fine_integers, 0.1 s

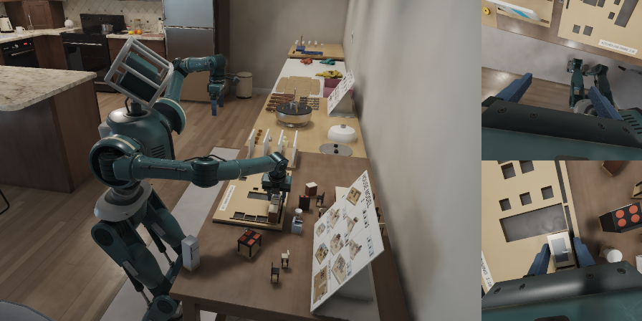R 570 54 59, 0 31 -95, 100 -1 0, 45. L 255 330 322, 0 0 -100, 0 -100 0, 110. Base. Camera 663 -1172 855, -17 87 -46, 98 20 1
56967,5366,5908,-20633,-20411,-3271,4546,25455,32992,32170,31412,19,18,11000,0,0,0

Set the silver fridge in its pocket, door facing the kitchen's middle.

56998,4955,7108,-20636,-20406,-3250,5446,25459,32992,32167,31413,20,16,11000,-7,2,0
